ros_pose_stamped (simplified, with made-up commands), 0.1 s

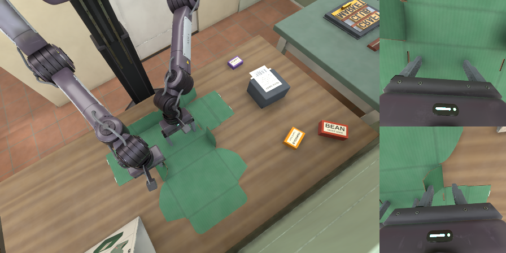R 562 -124 67, 0 0 -100, -1 -100 0, 43. L 494 30 17, 22 0 -98, -1 -100 0, 99. Base. Camera 786 -40 732, -39 15 -91, 54 84 -9
right_pose: {position: {x: 0.5618, y: -0.1242, z: 0.0668}, orientation: {x: 1.000, y: -0.007, z: -0.002, w: 0.002}}
right_gripper: {position: 0.0435}
left_pose: {position: {x: 0.4940, y: 0.0297, z: 0.0165}, orientation: {x: 0.994, y: -0.004, z: 0.109, w: 0.000}}
left_gripper: {position: 0.0991}
base: {forward: 0.0000, left: 0.0000, turn_left: 0.000}

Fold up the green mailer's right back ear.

right_pose: {position: {x: 0.5631, y: -0.1070, z: 0.0430}, orientation: {x: 1.000, y: -0.006, z: -0.002, w: 0.001}}
left_pose: {position: {x: 0.4903, y: 0.0311, z: 0.0049}, orientation: {x: 0.995, y: -0.006, z: 0.103, w: -0.001}}
left_gripper: {position: 0.0996}
base: {forward: -0.0001, left: -0.0001, turn_left: 0.000}
